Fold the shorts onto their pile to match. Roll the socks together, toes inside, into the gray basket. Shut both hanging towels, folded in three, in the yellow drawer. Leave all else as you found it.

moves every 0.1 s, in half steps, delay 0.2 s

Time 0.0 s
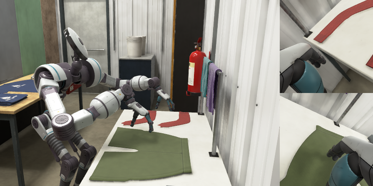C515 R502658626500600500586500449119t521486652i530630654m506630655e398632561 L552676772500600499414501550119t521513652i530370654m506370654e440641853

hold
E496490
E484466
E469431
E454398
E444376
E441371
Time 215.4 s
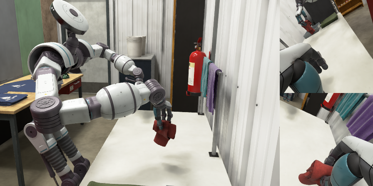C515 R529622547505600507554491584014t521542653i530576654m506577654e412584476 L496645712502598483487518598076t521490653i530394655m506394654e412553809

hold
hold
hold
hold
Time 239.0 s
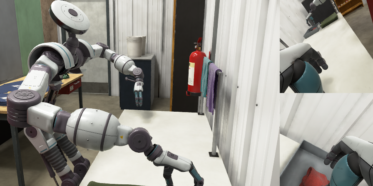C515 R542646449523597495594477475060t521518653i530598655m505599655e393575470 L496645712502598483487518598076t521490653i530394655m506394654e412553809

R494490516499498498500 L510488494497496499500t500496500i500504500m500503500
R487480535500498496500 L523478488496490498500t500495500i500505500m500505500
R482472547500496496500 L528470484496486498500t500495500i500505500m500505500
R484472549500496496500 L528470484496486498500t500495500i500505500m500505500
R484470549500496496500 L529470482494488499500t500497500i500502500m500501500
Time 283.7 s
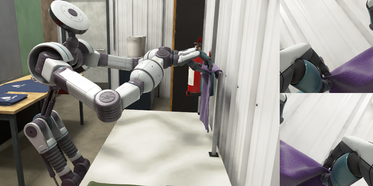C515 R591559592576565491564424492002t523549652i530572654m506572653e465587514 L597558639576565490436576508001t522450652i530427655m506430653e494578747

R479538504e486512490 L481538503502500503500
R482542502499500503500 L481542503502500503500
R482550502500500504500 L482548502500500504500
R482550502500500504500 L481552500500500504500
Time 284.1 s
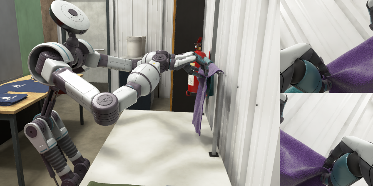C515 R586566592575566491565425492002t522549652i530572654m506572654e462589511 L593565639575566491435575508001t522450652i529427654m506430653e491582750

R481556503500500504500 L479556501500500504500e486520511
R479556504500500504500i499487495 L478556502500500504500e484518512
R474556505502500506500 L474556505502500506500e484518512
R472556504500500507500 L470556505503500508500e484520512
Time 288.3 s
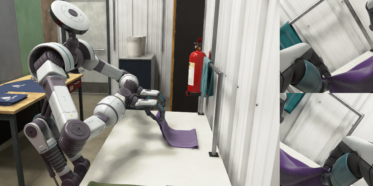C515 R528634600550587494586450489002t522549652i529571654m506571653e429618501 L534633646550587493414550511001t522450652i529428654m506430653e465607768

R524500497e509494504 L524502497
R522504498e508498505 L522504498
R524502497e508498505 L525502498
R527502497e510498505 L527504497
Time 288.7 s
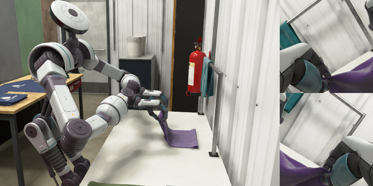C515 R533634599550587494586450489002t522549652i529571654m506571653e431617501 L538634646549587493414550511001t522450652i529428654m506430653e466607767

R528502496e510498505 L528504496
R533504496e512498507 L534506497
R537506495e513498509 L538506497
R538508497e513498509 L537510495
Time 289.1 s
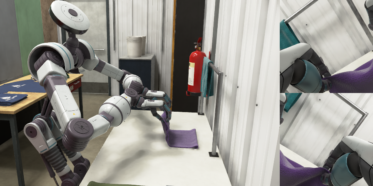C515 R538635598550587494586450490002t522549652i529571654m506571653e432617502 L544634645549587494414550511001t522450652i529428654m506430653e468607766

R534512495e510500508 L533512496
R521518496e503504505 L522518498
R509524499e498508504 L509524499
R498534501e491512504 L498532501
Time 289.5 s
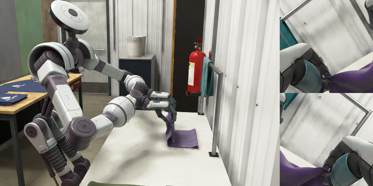C515 R545637597549587494586450489002t522549652i529571654m506571653e435616503 L551637644549587493414550511001t522450652i529428654m506430653e470606764

R491540501e485516502 L491540501
R485542502e482516502 L487542501
R481536503 L482538502
R473532503 L473530503
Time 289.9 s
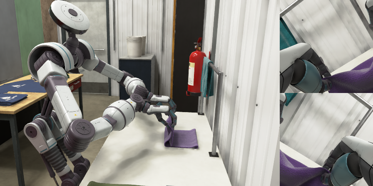C515 R545644597550587494586450489002t522549652i529571654m506571653e433618504 L551644644549587493414550511001t522450652i529428654m506430653e468609763

R466530503499500503500 L467530504501500502500
R464526504 L463526505
R464524504 L463524505501500502500e487508509
R466528503499500503500e482508495 L464526504499500503500e488506508
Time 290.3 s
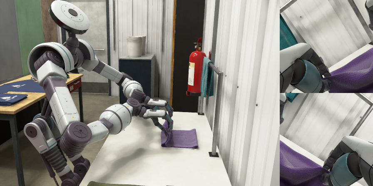C515 R539650598549587494586451490002t522549652i529571654m506571653e429622504 L545650645549587494414549511001t522450652i529428654m506430653e465612764

R467528504500500504500e485506495 L469528503500500504500
R472524504e487504499 L472526504500500504500
R473524506500500504500 L473524503
R475522502 L473522503500500504500
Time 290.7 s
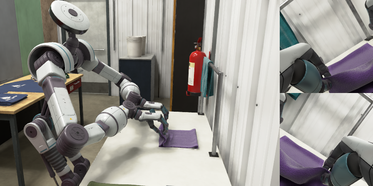C515 R532655599547588494587452490002t522549652i529571654m506571653e425623503 L538655646547588494413548511001t522450652i529428654m506430653e462614766

R476522503500500504500 L475522502
R476520503 L478518502
R476518503 L478518502501500502500
R478516502499500503500 L478516502500500504500
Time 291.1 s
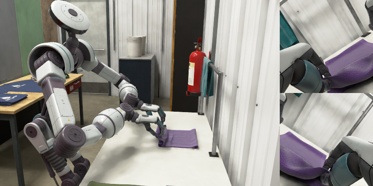C515 R527660600545589495588454489002t522549652i529571654m506571653e422625503 L533660646546589494412546511001t522450652i529428654m506430653e460615767

R479514501500500504500 L478516502
R482512502 L481512503500500504500
R482514502e493500497 L481512503
R482514502499500503500 L482512502
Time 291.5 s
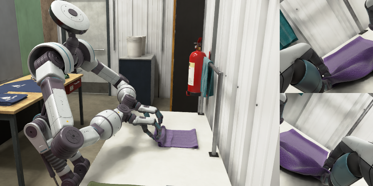C515 R523663600544590495589456489002t522549652i529571654m506571653e420626503 L529663647544590494411544511001t522450652i529428654m506430653e457617767

R484510501 L482512502501500502500
R489506502501500502500 Le501498502
R496502500501500502500
hold
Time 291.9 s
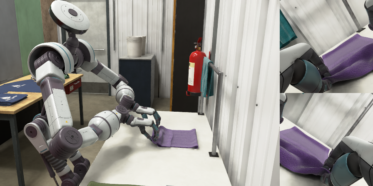C515 R519666601543590495590457489002t522549652i529571654m506571653e418627502 L525665647542590495410543512001t522450652i529428654m506430653e456618768

L500502500
hold
hold
R491500501 L492500503
R482502502 L483502504
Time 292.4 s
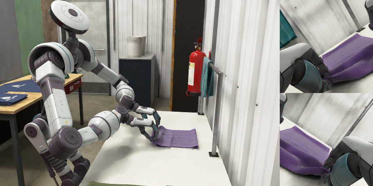C515 R519666601542591495590458489002t522549652i529571654m506571653e418627502 L525665647542590495410543512001t522450652i529428654m506430653e456617768

R472502501 L473502506
R468502502 L468502506
R465504501e484500494 L467502507
R466504503e486500493 L467504507
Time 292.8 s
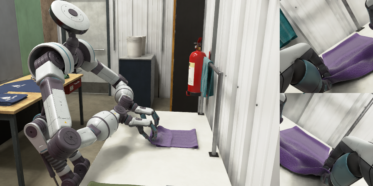C515 R516666601542591495590458489002t522549652i529571654m506571653e416627502 L522666648542590495410543511001t522450652i529428654m506430653e455618769

R472502501e487500494 L470502505
R477504501e488502496 L479502504
R487502499 L488502503
hold
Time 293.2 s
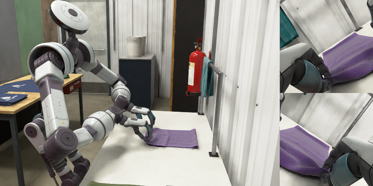C515 R509667601542591495590458489002t522549652i529571654m506571653e413627500 L515666650542590495410543512001t522450652i529428654m506430653e451618771

hold
R500500500
hold
R498500501 L497500499
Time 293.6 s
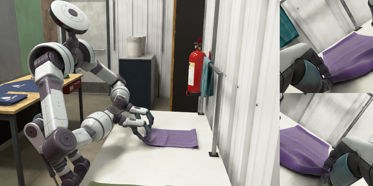C515 R508667601542591495590458489002t522549652i529571654m506571653e412627500 L514667650542590495410543511001t522450652i529428654m506430653e451619771

R491500501 L493502500
R487502501 L487504501
R484502501 L485502502e498498504
R487500501501500497500 L487500501e499498503
R494498502500500493500 L494498502498500494500e496500500
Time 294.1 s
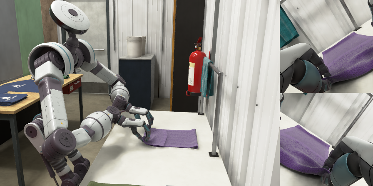C515 R506667601542591495590458489002t522549652i529571654m506571653e411628500 L513667650542590495410543512001t522450652i529428654m506430653e450619772

R501498502498500489500 L500500500498500489500
R507498500497500485500 L509498499497500485500
R513498499498500485500 L515496498499500487500
R519496497499500487500 L519496497499500487500
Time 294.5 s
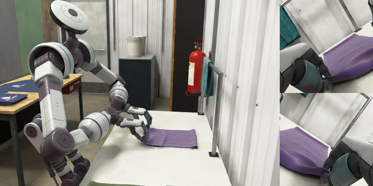C515 R505667601546589495588454489002t522549652i529571654m506571653e409628500 L511667650546589494412546511001t522450652i529428654m506430653e449619772

R524496497499500491500 L522496498500500488500
R522498498e511498502 L522500498
R522500498e514496500 L522500498
R522500498e513496501 L522500498
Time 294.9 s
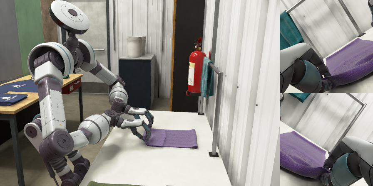C515 R509666601553584494584446490002t522549652i529571654m506571653e409630501 L515666650554584493417554511001t522450652i529428654m506430653e448620771

R518502498e508498502 L518502498
R511500498 L511500498
hold
hold
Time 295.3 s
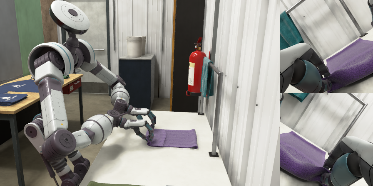C515 R513666600554584493583446490002t522549652i529571654m506571653e411629501 L519666649554584493417555511001t522450652i529428654m506430653e450620770

hold
R491500501501500502500 L491500501500500504500
R485502502502500506500t503527488i500481492m500491496 L484502501501500509500t503473488i500521492m500506497
R478502502500500512500t503528487i500480492 L478502502500500512500t503471487i500522491m500507497
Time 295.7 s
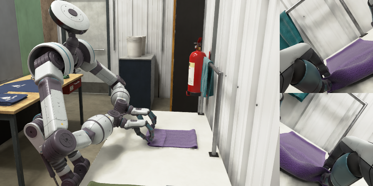C515 R513666600554584494583446490002t522549652i529571654m506571653e411629501 L520666649554584493417555511001t522450652i529428654m506430653e450620770

R478502502501500513500 L478502502501500513500e505490504
R484502501502500518500t502520492i500486495m500494498 L485500502502500518500t502480492i499516494m500503499
R491500501502500518500t500505498i501495499m500499500 L492498503502500518500t500495498i499507498m500499501
R497496502502500518500t499493501i501504501m500504501 L494498502502500518500t499508501i500497500m500494502
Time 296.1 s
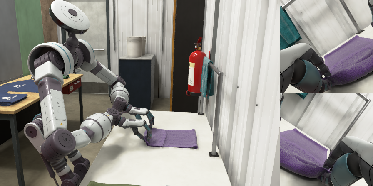C515 R509666601547588495587452489001t522549652i529571654m506571653e411628500 L515666650547588494413547511000t523450652i530428654m506431652e450619771

R495498503502500515500t499494501i501502501m500502501 L494498502502500515500t499506501i500499500m500497502
R494498502501500513500t499491501i500506500m500506501 L496496500503500512500t499509501i500496500m500494501
R493500500500500512500t500496501i500502500m500502501 L496498500502500511500t500504500i500499500m500498500
R496498500501500509500t500496500i500504500m500504500e512492497 L494498499501500509500t500505500i500496500m500496500
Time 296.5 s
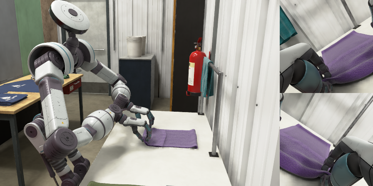C515 R507666601537593496592463489010t521543653i530574655m506574654e413627500 L513666650537593495408537511009t521456653i530427654m506427655e452617771

R496498500500500507500t500499500i500501500m500501500 L494500502501500509500t500501500i500499500m500499500
R496498500502500506500t500496500i500504500m500504500 L494500502500500507500t500504500i500496500m500496500
R493498500502500506500t500499500i500501500m500501500 L494498502502500506500t500501500i500498500m500499500
R493500500502500506500t500496500i500504500m500504500 L493498500502500506500t500504500i500495500m500496500
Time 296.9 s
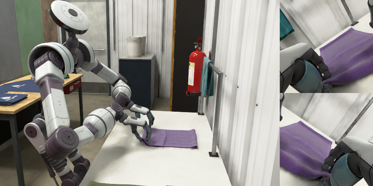C515 R506666601531595496594469489018t521539653i530577655m506577655e415626500 L512666650531595496406531512017t521461653i530424654m506423655e453616771

R494498502500500504500t500499500i500501500m500501500 L494498499500500504500t500501500i500499500m500499500
R496500500500500504500t500496500i500504500m500504500 L496500500500500504500t500504500i500496500m500496500
R496500500500500504500t500494500i500506500m500506500 L494500502500500504500t500507500i500494500m500493500
R497500499t500493500i500507500m500507500 Lt500507500i500493500m500493500
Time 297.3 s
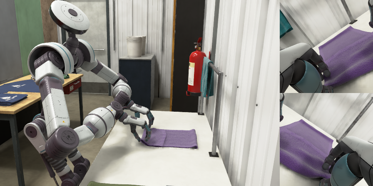C515 R504666602528596497595472489025t521535653i530580655m506581655e415625500 L511666650527596496405528512023t521464653i530420654m506420655e454616771

hold
hold
hold
R500500500
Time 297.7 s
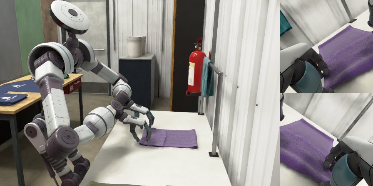C515 R504666602526597497596474489039t521528653i530588655m506588655e415625499 L510666650526597497404526512038t521471653i530413654m506413655e454616771

R500496500 L500496500t501501500i500499500m500499500
R497478499499500503500t501496500i500503500m500503500 L498478501499500503500t501504500i500496500m500496500e511486502
R497460499499500506500 L498460501500500504500e517478501
R503450501500500507500t500497500 L503452501502500506500t500503500
R512454500502500506500 L512454497502500506500
R533456496502502506500 L533456496500500507500
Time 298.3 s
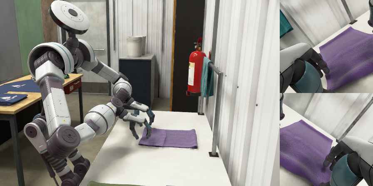C515 R503661601524597497596476489045t522525653i530590655m505591655e417624499 L510661651524597497404524512045t522474653i530409654m506409655e456613772

R555458493500500507500e546478506 L555456493500500507500
R574466493500500507500e553476509 L573466491502500506500
R583478492502500506500e548478512 L582480490502500506500
R588490489502500506500e543484515 L589492491500500507500
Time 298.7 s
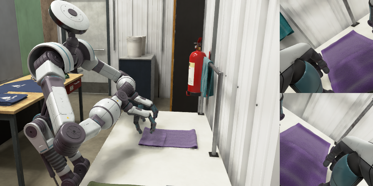C515 R511652601519598498597481488046t521525653i530591655m505591655e423621500 L517652650519598497403519512046t521475653i530409654m506409655e460610770

R590496488502500506500e542486518 L591496494500500507500
R593502490502500506500e546490523 L594502495500500507500
R601502490502500506500e549490528 L599502496500500507500e538486471
R605504490502500506500e551488531 L604506495500500507500e538486466
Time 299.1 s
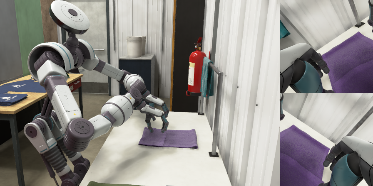C515 R528651599514599498598486488046t521525653i530591655m505591655e433617503 L535650648514599498402514512046t521475653i530409654m506409655e468607765

R604506488502500506500e550488534 L607506496502500506500e537488465
R600508489502500506500e549488535 L601508495502500506500e535492461
R597508488502500506500e547488536 L596508493500500504500e533494460
R591508489500500504500e544488536 L588508493500500504500e531496459
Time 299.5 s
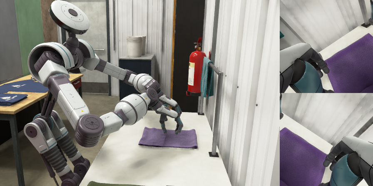C515 R549651597508600499599492488046t521525653i530591655m505591655e444615509 L555651647508600499401508513046t521475653i530409654m506409655e476604758

R582510490500500504500e542490535 L581512493500500504500e531496459
R573516491e535494532 L576516492499500503500e529498460
R567520490501500502500e532496532 L569520494499500503500
R559522493501500502500e528496532 L559522493499500503500
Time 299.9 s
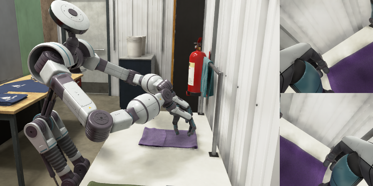C515 R566653595503600500599497488046t521525653i530591655m505591655e453612516 L573653645503600500401503513046t521475653i530409654m506409655e483603749

R555522493501500502500e527496530 L553524494
R551524494501500502500 L549524495501500502500
R543522494 L544522495
R528512496500500500500 L528512496
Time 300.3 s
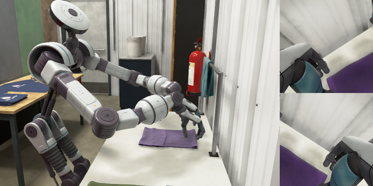C515 R578658593501600500599499488046t521525653i530591655m505591655e460611523 L585657644501600500401501513046t521475653i530409654m506409655e488602742

L511506498
hold
hold
hold
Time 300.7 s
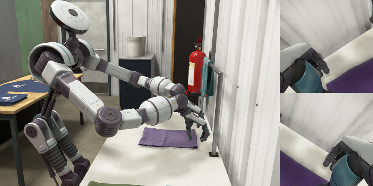C515 R583660592500600501599500488046t521525653i530591655m505591655e463611527 L590660643500600500401500513046t521475653i530409654m506409655e490603737

R504516500 L511516495
R506530498 L521530492
R504540500 L519540493
R502536499 L509536496
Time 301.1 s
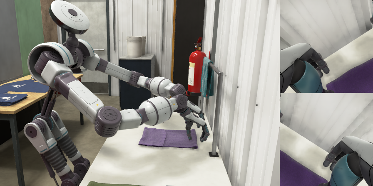C515 R583662593500600500599500488046t521525653i530591655m505591655e462611527 L591661642501600500401501513046t521475653i530409654m506409655e490603736

R500530500 L500530500500500500500
R498526501 L497524502
R498518501 L498516501
R500512500t500503500i500498500m500498500 L500510500t500498500i500501500m500502500
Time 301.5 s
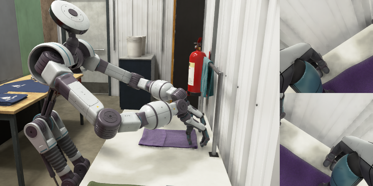C515 R584669592500600501599500488046t521525653i530591655m505591655e462614529 L593668642500600500401500513046t521475653i530409654m506409655e490606733

R499506498t500504499m500498499 L499504498m500501500
R496506500t500502500 L496504500t500492499i500504499m500502499
R493506500 L496504500t500497500i500502500m500503500
R496504500t501508499i500495499m500497500 L496504500t500496500i500504500m500505500
